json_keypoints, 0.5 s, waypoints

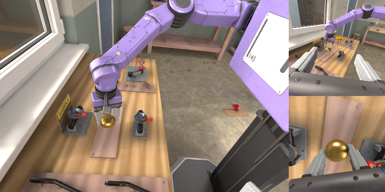R 577 -8 809, 0 0 -100, 92 40 0, 56. L 341 334 1029, 44 -89 -10, -90 -44 -5, 94. Camera 480 407 1272, -6 -78 -63, -99 -1 11
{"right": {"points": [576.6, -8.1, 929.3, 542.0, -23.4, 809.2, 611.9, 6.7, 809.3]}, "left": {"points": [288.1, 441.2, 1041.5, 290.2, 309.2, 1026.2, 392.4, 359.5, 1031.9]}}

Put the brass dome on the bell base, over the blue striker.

{"right": {"points": [515.1, -22.9, 980.9, 492.6, -47.6, 861.0, 536.8, 1.5, 860.8]}, "left": {"points": [287.9, 440.9, 1041.8, 290.1, 309.0, 1026.3, 392.3, 359.2, 1032.0]}}
